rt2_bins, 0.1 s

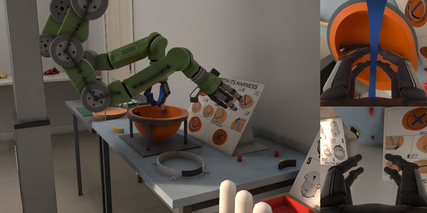R 546 -318 1037, 74 -19 -64, 16 98 -11, 53, tips 19 -34 147, 18 34 147, -18 34 146, -18 -34 147. L 400 11 992, 0 1 -100, 78 -62 0, 14, tips 18 15 146, 18 -14 146, -18 -15 146, -18 15 147. Base. Camera -187 -1293 1293, 41 89 -22, 91 -42 -2

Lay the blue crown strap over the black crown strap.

0 128 128 128 128 128 128 148 128 128 128 128 128 128 128 128 128 128 128 128 127 126 114 128 128 126 254 128 128 128 128 128 128 128 128 128 128 128 128 128 128 128
